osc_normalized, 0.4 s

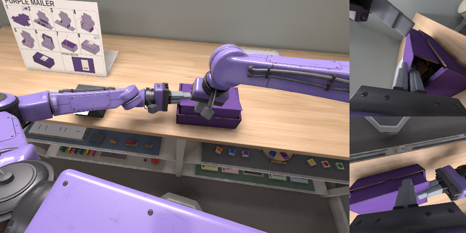R 436 30 1004, 7 22 -97, -18 96 21, 0. L 496 81 964, 36 -92 -13, -31 1 -95, 8. Base. Head 16 59. Camera 114 19 1465, 49 14 -86, 28 -96 0

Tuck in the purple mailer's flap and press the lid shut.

[0.338, -0.117, -0.072, -0.010, 0.081, 0.000, 1.00, 0.000, 0.000, 0.000, 0.000, 0.000, 0.000, 1.00, 0.000, 0.000, 0.000, 0.000, 0.000]
